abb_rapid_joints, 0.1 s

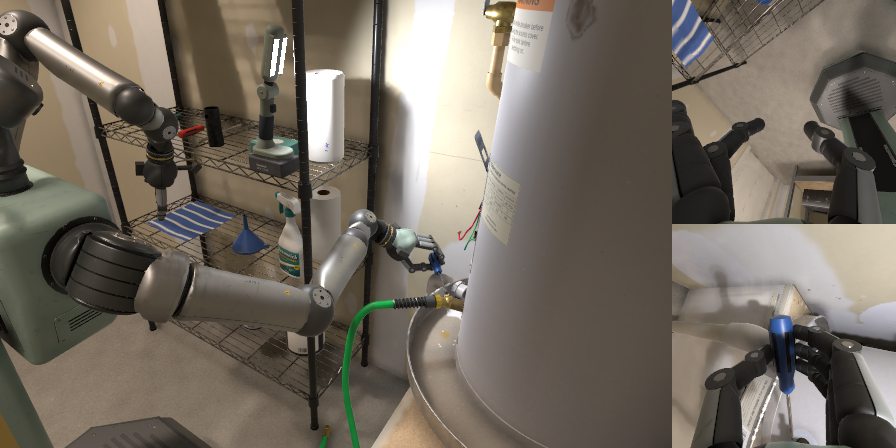R joints 52 33 -47 64 12 -76 65, 793 -479 685, 50 -68 -53, 33 -41 85, 18, tips 0 -19 144, 23 16 146, 0 17 146, -23 17 147. L joints 149 10 -116 122 -70 46 -116, 382 106 866, 1 32 -95, -55 -79 -27, 45, tips 0 33 145, 23 -103 129, 0 -30 146, -23 -101 131. Torso joints 459. Camera -194 -815 1355, 73 49 -48, 55 -83 0
T_ROB_R: MoveAbsJ [51.9,32.5,-47.2,64.4,11.7,-76.0,65.4], vmax, fine, tool0;
T_ROB_R: g_MoveTo 18.1;
T_ROB_R: Set_thumb [0.0,-18.8,143.9];
T_ROB_R: Set_index [23.0,16.3,146.2];
T_ROB_R: Set_middle [0.0,16.9,146.4];
T_ROB_R: Set_ring [-23.0,17.4,146.5];
T_ROB_L: MoveAbsJ [149.2,10.3,-116.5,121.6,-70.4,46.4,-116.5], vmax, fine, tool0;
T_ROB_L: g_MoveTo 44.9;
T_ROB_L: Set_thumb [0.0,32.6,144.6];
T_ROB_L: Set_index [23.0,-102.6,129.1];
T_ROB_L: Set_middle [0.0,-30.1,146.2];
T_ROB_L: Set_ring [-23.0,-101.0,130.6];
Set_torso [459.4];

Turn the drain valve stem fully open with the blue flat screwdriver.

T_ROB_R: MoveAbsJ [51.4,33.1,-46.9,65.5,11.8,-76.4,65.3], vmax, fine, tool0;
T_ROB_R: g_MoveTo 3.1;
T_ROB_R: Set_thumb [0.0,8.2,130.9];
T_ROB_R: Set_index [23.0,-0.9,138.9];
T_ROB_R: Set_middle [0.0,0.9,140.3];
T_ROB_R: Set_ring [-23.0,0.6,139.7];
T_ROB_L: g_MoveTo 45.4;
T_ROB_L: Set_thumb [0.0,32.7,144.6];
T_ROB_L: Set_index [23.0,-102.2,129.8];
T_ROB_L: Set_middle [0.0,-29.9,146.1];
T_ROB_L: Set_ring [-23.0,-103.6,128.1];
